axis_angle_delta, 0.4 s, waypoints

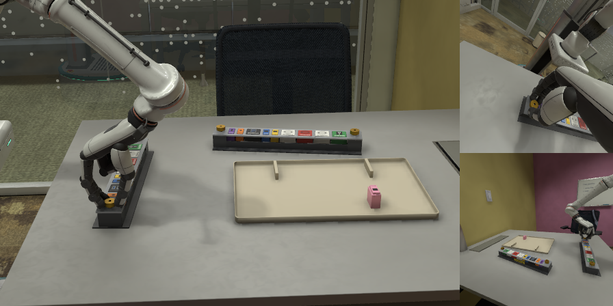R 478 -247 66, -1 -1 -100, -94 33 1, 17, tips 21 47 176, 33 86 178, 9 85 178, -14 60 80, -31 60 72. Base. Camera 624 -1525 741, 9 91 -41, 99 -11 -2

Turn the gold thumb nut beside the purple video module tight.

position: -0.1 0.0 0.0; rotation: 0.02 -0.02 -1.00 34.9; gripper: 1.7; thumb: 0.0 -0.1 0.0; index: 0.0 0.1 0.0; middle: 0.0 0.1 0.0; ring: 0.0 -0.1 0.0; little: 0.1 -0.1 0.0
base: 0.0 0.0 0.0
